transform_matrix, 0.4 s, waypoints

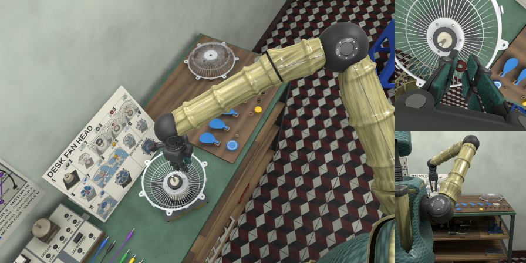R 703 37 191, 0 -1 -100, 44 -90 1, 18. Base. Camera 246 274 1201, 43 -30 -85, -71 -70 -11
matrix: 0.900 0.436 0.001 0.703 0.436 -0.900 -0.008 0.037 -0.003 0.008 -1.000 0.191; gripper: 0.018
base: 0.000 0.000 0.000

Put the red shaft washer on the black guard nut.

matrix: 0.750 0.661 0.004 0.704 0.661 -0.750 -0.004 0.082 0.000 0.005 -1.000 0.187; gripper: 0.016
